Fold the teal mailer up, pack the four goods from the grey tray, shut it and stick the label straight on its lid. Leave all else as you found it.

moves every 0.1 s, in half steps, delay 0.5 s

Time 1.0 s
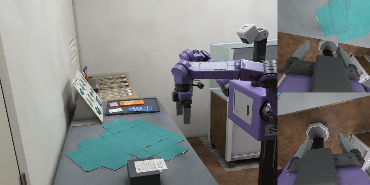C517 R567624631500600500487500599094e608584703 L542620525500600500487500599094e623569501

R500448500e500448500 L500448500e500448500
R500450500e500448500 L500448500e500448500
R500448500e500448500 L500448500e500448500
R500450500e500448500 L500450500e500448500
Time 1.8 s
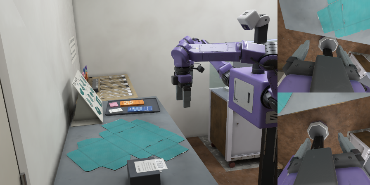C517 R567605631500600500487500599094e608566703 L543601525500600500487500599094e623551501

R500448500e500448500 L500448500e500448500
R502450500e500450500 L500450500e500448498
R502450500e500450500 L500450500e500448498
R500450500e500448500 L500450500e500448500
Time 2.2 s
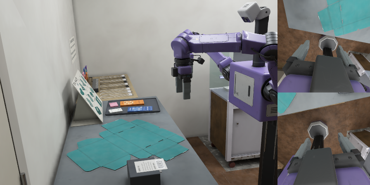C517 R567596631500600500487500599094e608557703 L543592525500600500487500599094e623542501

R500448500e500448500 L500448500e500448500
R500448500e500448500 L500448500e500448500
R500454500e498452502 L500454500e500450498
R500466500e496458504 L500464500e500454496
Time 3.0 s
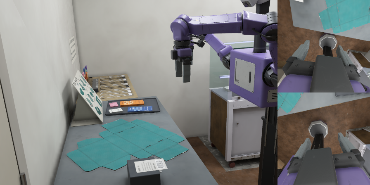C517 R567578631500600500487500599094e608539703 L542574525500600500487500599094e623524501

hold
L502498500
hold
B503500500
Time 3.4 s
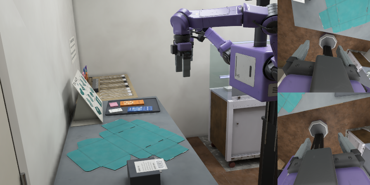C517 R567573631500600500487500599094e608534703 L542570525500600500487500599094e623518501

B514500500
B529500500
B542500500
B552500500
B557500500
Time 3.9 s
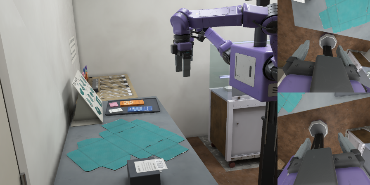C517 R567573631500600500487500599094e608534703 L543569525500600500487500599094e623518501

B555500500
B548500500
B537500500
B523500500
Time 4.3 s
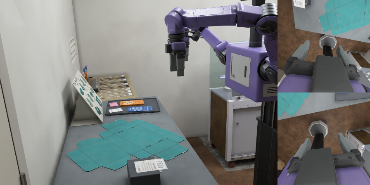C517 R558573630499600500487500599094e597534702 L533569524499600500487500599094e612518499

hold
hold
hold
hold
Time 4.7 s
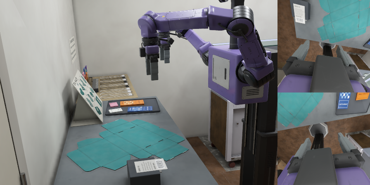C517 R532574627501600500487500599094e574533699 L508570520500600500487500599094e589518496

hold
hold
hold
hold
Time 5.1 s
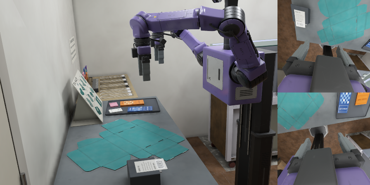C517 R527573626500600500487500599094e568533698 L502570520500600500487500599094e583518495

hold
hold
hold
R474534475500492500500 L514536536500514500460
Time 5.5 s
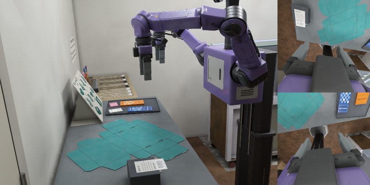C517 R527573626500600500487500599094e569533698 L503570520500600500487500599094e583518495

R455568449500484500500 L535572572500528500460
R439594429500480500500 L548598599500540500460
R433600425500478500500e417522443 L551604606500542500460e488508497
R431602425500476500500e416532439 L551606606500544500460
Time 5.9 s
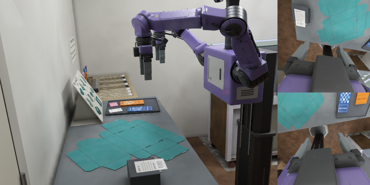C517 R528573626500600500487500599094e569533698 L503569520500600500487500599094e583518495

R433602425498476502500e418540435 L553606606502544500460
R433602425498476502500e425542432 L553606606502542500500
R434602423498476502500e429546426 L553606608502542500500
R434602423498476502500e434552423 L553606608502542500500
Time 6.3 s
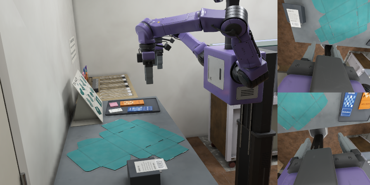C517 R522582619500600500480500598094e561534693 L508579530500600500500500600054e584518495

R434602423498478502500e440556419 L551606608502544498500
R431602425498478502500e446564418 L551606608502544498500
R431602425498478502500e453570415 L553606608502544500500
R433602425498476502500e459574409 L553606608502542500500
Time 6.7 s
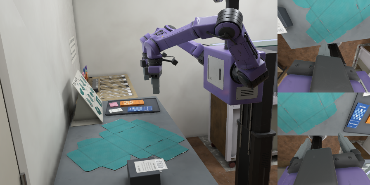C517 R510600606501600501466500594094e547540681 L516598548500600500526500597000e579520497

R435598425498476504500e467576408 L551602606502542500500
R443588434500480504500e477570411 L546590595502536500500
R453572447500484504500 L538574576502530500500
R471544465 L523546549502520502500
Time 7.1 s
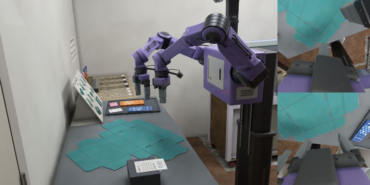C517 R499617593501600501454500589094e536549667 L525616567500600500550500587000e569524506

R488520483 L512522523
R497504494498498502500
L500500502500500500500
hold
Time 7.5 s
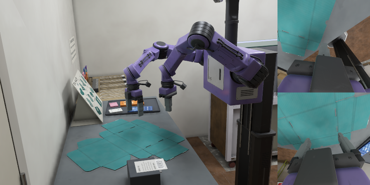C517 R487634581501600501442500581094e530562650 L534634585501600499569500572000e559531521

hold
L500500500
R500500500 Le484524476
Le471550455
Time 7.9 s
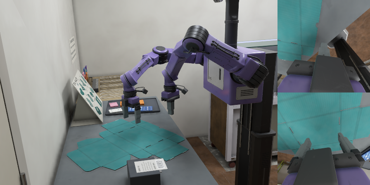C517 R484640576500600500438500579094e529566644 L537640591500600500576500566000e557534527

Le462574442
Le464584442
L498500500e468594444
Le473598451
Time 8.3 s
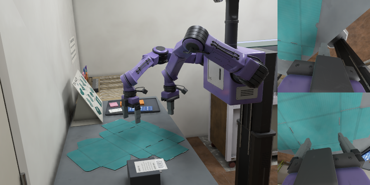C517 R484640576500600500438500579094e529566644 L537640591500600500575500566000e557534527

Le478604458
Le486602464
Le493576475
hold
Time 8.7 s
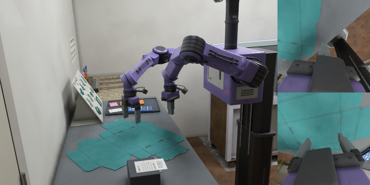C517 R484640576500600500438500579094e529566645 L537640591500600500576500566000e551545519

hold
hold
hold
Re498516504
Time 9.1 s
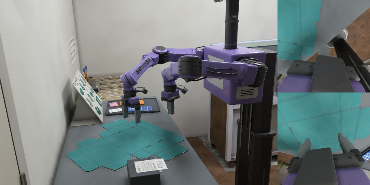C517 R484640576500600500438500579094e529566644 L537640591500600500575500566000e547563511

Re497532510
Re497550514
Re499556510 Le500502500
Re501560510
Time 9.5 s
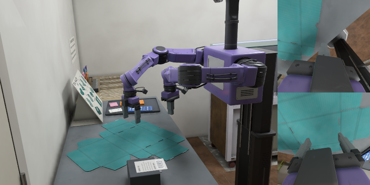C517 R484640576500600500438500579094e529566644 L537640591500600500575500566000e547568510

Re502560504
Re502548500
hold
hold
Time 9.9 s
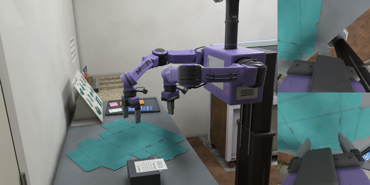C517 R484640576500600500438500579094e529571646 L537640591500600500575500566000e547567510

hold
hold
R500536500 L494538495
R498572498e505538490 L489576491e498548496
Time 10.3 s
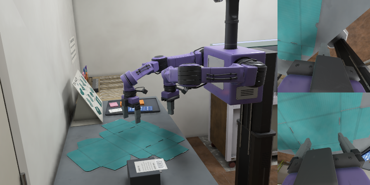C517 R484640576500600500438500579094e529581647 L537640591500600500575500566000e547568510

R498602498e508552485 L483606486e498568496
R496604498e510552483 L481606486e502568496
R498588500e509542487 L487584487
R500564500 L493554491
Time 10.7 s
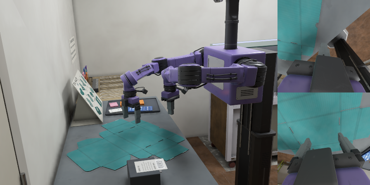C517 R484640576500600500438500579094e529582647 L537640591500600500575500566000e547568510

R502536500 L498526496
hold
hold
hold
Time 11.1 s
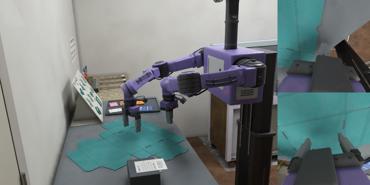C517 R483654576500600500438500579094e530589645 L534655589501600500575500566000e547577510

L491504493500498500500
L483504486
L482504484502498502500
L487502489506498505500
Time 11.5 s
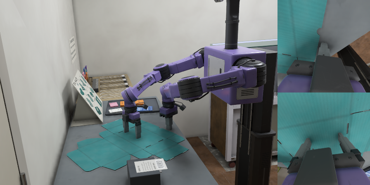C517 R483661576500600499438500579094e531592643 L534661588500600500575500566000e547581509

L491500493518498516500
L492498495530500525500e523516434
L492496495537502532500e533524419
L490496495535506534500e536528423
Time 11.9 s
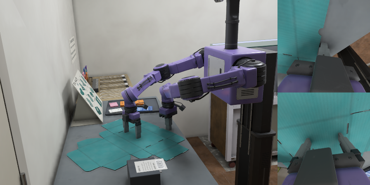C517 R483661576500600499438500579094e531592643 L533661587500600500575500566000e547581509

L491492493517516532500e523512454
L489488491495522532500e505496486
L487478491476518536500
L483468488468510541500
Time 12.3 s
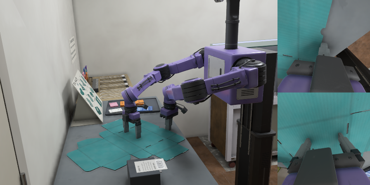C517 R483661576499600499438500579094e531592643 L532661586490599512575499567000e549582502

L477458486468502541500
L471456485472498537500
L475466487483498526500
hold
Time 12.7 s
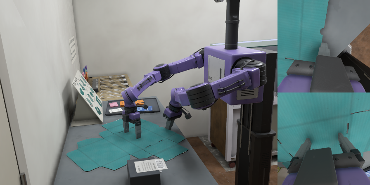C517 R483661576500600499438500579094e531592643 L531660586473594522580509559000e553585493

L486492497497500506500
L490498499
hold
L488498497
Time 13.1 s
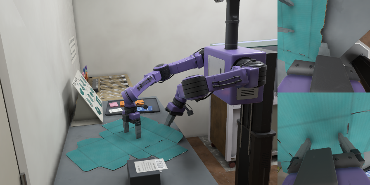C517 R483661575500600499438500579094e531592643 L529653583453588506576536554000e550578500

L477490486497498508500e503498490
L463484472495496512500e506492484
L448486460495496514500e507490475
L438490455495498510500e511492469
R502516504502500498500 L438488455e516492463
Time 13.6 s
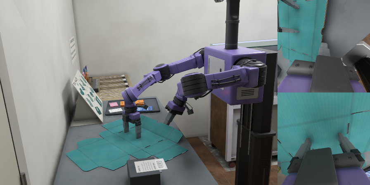C517 R483661575500600499438500579094e531592643 L528652583450587505575540553000e549576502

L442484458e516492463
L442496458
L444512458
L450530463
